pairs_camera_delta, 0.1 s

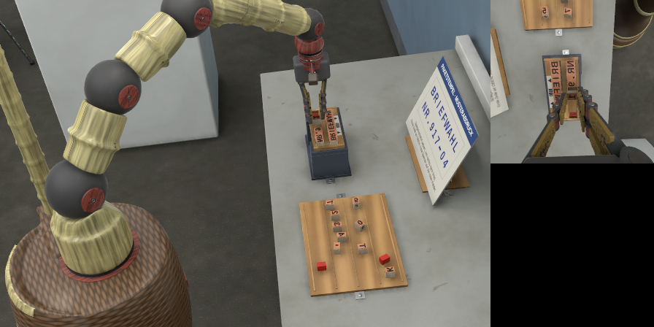R 194 -140 2041, 13 76 64, -99 12 6, 21. Camera 1385, -13 -75 -64

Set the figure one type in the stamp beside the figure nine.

position x=+0 y=+1 z=-1 rotation rx=+0.0 ry=+0.0 rz=+0.0 grip=-8
